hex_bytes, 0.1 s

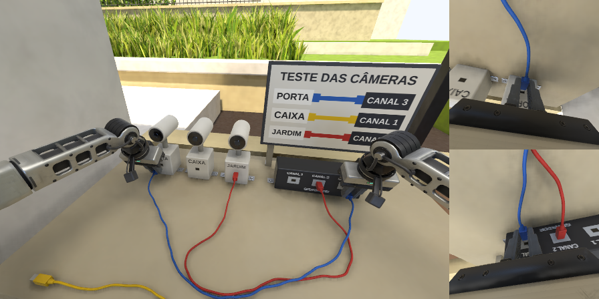R 359 390 421, 7 92 38, -98 0 18, 15. L -233 388 535, 9 87 48, -98 0 19, 15. Base. Camera 442, 0 50 86, 100 0 0

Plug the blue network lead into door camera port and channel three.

7D87FF814800800800FFF7D8801817800800800FFF800800800
